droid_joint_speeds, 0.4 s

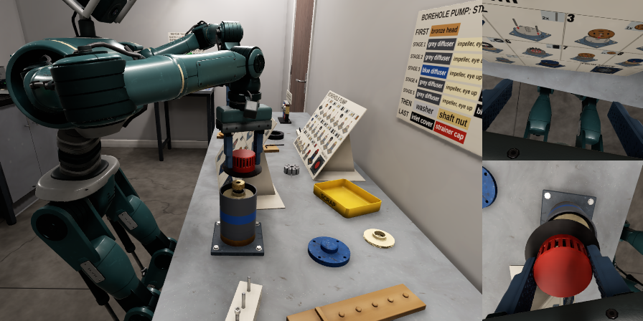R joints 99 53 -92 106 -83 94 -57, 443 -235 215, -1 0 -100, -94 -35 1, 55. L joints 116 33 -98 107 -68 89 -108, 404 101 280, 0 0 -100, 0 -100 0, 110. Torso joints 414. Base. Camera 433 -846 457, 1 93 -37, 100 0 1

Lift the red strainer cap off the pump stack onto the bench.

[-0.04, -0.38, -0.01, -0.57, -0.05, -0.01, 0.41, 0.54, 0.00, 0.00, 0.00, 0.00, 0.00, 0.00, 0.00, 0.00, 0.000, 0.000, 0.000, 0.000]
